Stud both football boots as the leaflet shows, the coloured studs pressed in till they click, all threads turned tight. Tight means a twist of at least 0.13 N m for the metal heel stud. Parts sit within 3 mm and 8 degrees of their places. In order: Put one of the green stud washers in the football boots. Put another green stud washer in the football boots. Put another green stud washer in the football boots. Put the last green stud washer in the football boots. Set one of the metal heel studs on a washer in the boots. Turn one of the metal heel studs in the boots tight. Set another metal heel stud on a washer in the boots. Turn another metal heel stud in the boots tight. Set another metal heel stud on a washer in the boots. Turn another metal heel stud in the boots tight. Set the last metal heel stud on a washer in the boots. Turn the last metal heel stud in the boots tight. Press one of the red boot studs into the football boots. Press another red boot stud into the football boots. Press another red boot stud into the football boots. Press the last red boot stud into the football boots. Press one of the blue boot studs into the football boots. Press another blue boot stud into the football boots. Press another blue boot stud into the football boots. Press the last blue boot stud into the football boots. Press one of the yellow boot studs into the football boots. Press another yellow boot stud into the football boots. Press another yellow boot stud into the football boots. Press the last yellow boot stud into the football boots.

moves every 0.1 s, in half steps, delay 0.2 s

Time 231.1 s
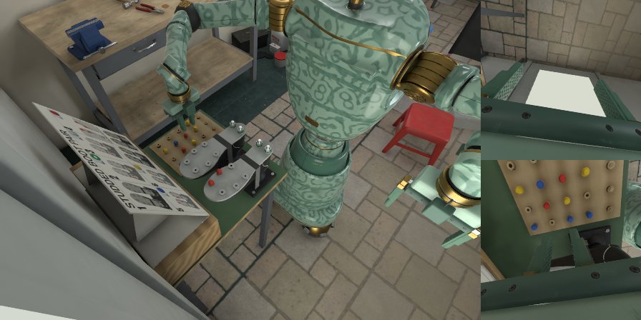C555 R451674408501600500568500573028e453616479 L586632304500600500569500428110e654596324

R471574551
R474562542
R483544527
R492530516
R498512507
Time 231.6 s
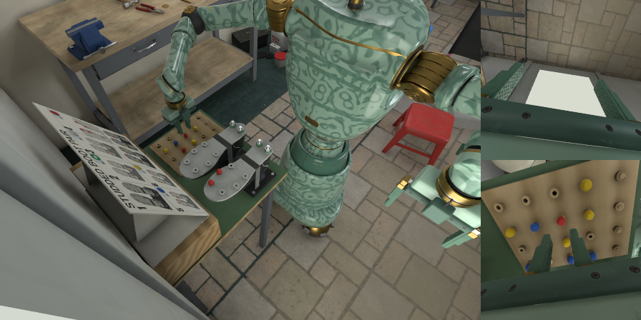C555 R443694421501600500568499573028e455626491 L586632304500600500569500428110e654596324

hold
hold
R500516500
R500532500
R500530500
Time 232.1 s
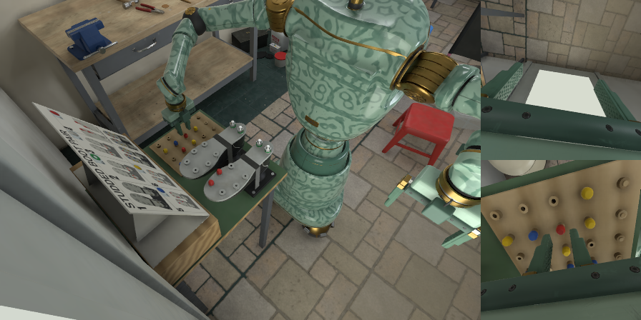C555 R442697422501600500568500573028e455627492 L586632304500600500569500428110e654596324

R501522502
R503514500
R502508499
R500502500
hold
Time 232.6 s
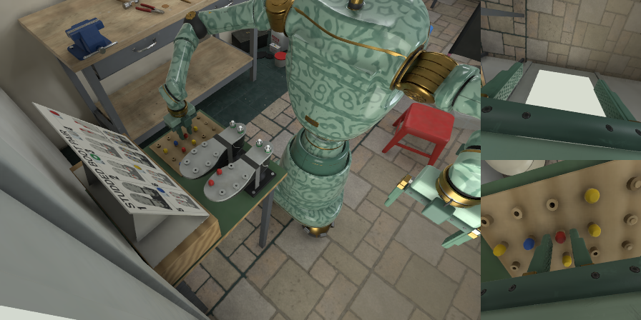C555 R443704422501600500568499573028e456630491 L586632304500600500569500428110e653596324

R501500502500500500472
hold
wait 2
R500498500
R500488500
R502474499
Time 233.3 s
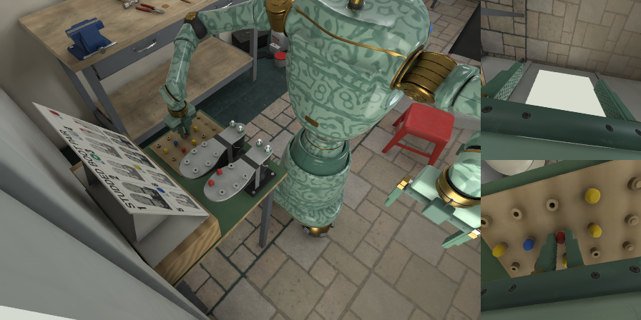C555 R442704422501600500568499573014e456630491 L586632304500600500569500428110e653596324

R504450492
R511428482
R520416463
R531416448
R534414438
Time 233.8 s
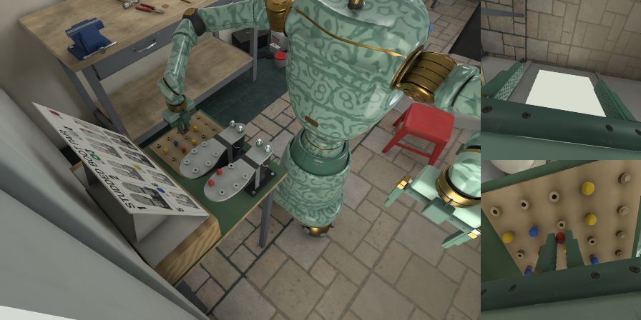C555 R443694420500600500568500573014e455626491 L586632304500600500569500428110e654596324

R535416437
R538420433
R540428429
R544446421
R551462413
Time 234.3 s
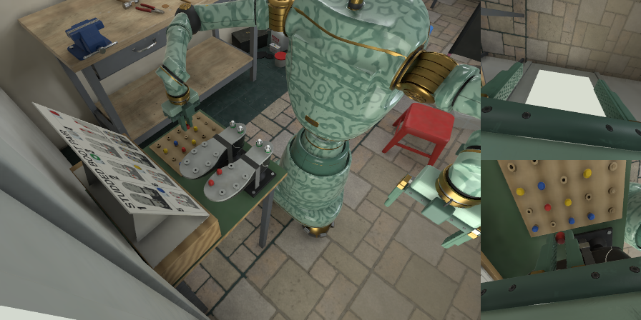C555 R452671404501600500568500573014e453617477 L586632304500600500569500428110e653596324

R551476408
R551488408
R547500416
R540508429
R528508450
